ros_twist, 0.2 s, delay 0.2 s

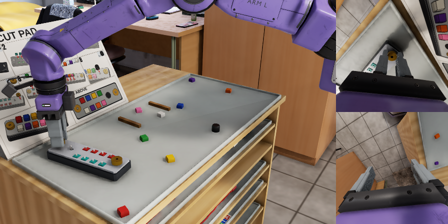R 500 -160 228, 0 0 -100, 0 100 0, 94. L 472 678 52, 0 0 -100, 79 -61 0, 23. Base. Camera -256 939 469, 70 -57 -43, -63 -77 -1

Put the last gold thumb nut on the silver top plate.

right_twist: {linear: {x: 0.000, y: 0.000, z: 0.000}, angular: {x: 0.00, y: 0.00, z: 0.00}}
right_gripper: {position: 0.094}
left_twist: {linear: {x: 0.000, y: 0.001, z: -0.002}, angular: {x: 0.00, y: 0.00, z: 0.00}}
left_gripper: {position: 0.038}
cmd_vel: {linear: {x: 0.000, y: 0.000}, angular: {z: 0.00}}
